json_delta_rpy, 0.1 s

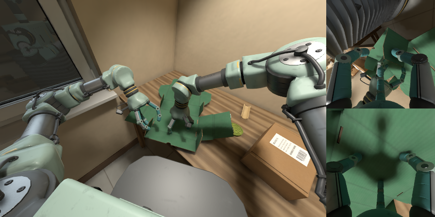R 469 52 17, 0 1 -100, -4 100 1, 96, tips 0 -56 147, 49 28 147, -49 28 146. L 385 168 98, -25 -57 -78, 32 71 -62, 59, tips 0 37 147, 33 -19 146, -33 -19 147. Base. Camera 104 26 495, 68 20 -70, 29 -96 0

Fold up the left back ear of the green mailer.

{"left": {"position": {"x": -6.1, "y": -6.8, "z": -7.0}, "rotation": {"roll": 0.7, "pitch": -0.6, "yaw": -5.5}}}
